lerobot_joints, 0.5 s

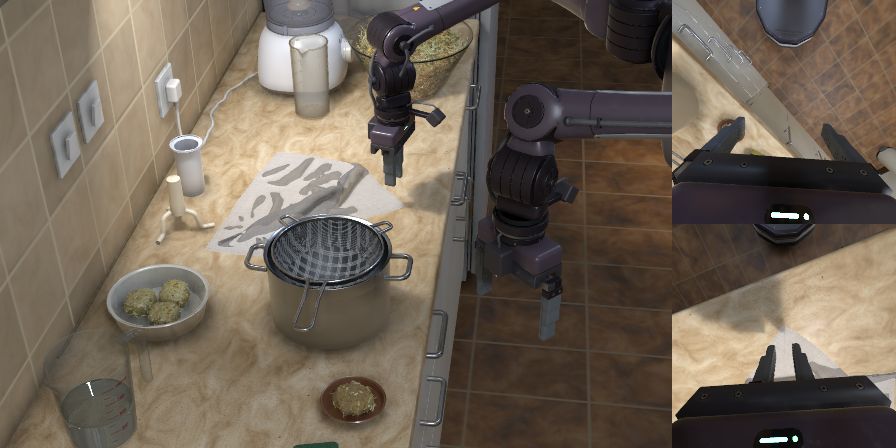R joints 89 104 -105 94 -74 -1 139, 289 -588 965, 0 0 -100, 86 52 0, 23. L joints 115 3 -113 76 -76 30 161, 523 -12 1130, 0 0 -100, 0 100 0, 110. Torso joints 833. Camera 1318 781 2029, -45 -69 -56, -82 57 -4
{"right_j1.pos": 88.9, "right_j2.pos": 104.0, "right_j3.pos": -104.9, "right_j4.pos": 94.4, "right_j5.pos": -73.6, "right_j6.pos": -1.1, "right_j7.pos": 139.1, "right_grip.pos": 21, "left_j1.pos": 115.3, "left_j2.pos": 3.3, "left_j3.pos": -112.6, "left_j4.pos": 75.5, "left_j5.pos": -76.0, "left_j6.pos": 29.5, "left_j7.pos": 160.9, "left_grip.pos": 100, "t1.pos": 833.4}

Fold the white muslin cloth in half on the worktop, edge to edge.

{"right_j1.pos": 84.6, "right_j2.pos": 100.0, "right_j3.pos": -111.5, "right_j4.pos": 91.3, "right_j5.pos": -62.8, "right_j6.pos": 0.2, "right_j7.pos": 139.9, "right_grip.pos": 21, "left_j1.pos": 115.3, "left_j2.pos": 3.4, "left_j3.pos": -112.6, "left_j4.pos": 75.6, "left_j5.pos": -76.0, "left_j6.pos": 29.5, "left_j7.pos": 160.9, "left_grip.pos": 100, "t1.pos": 833.4}
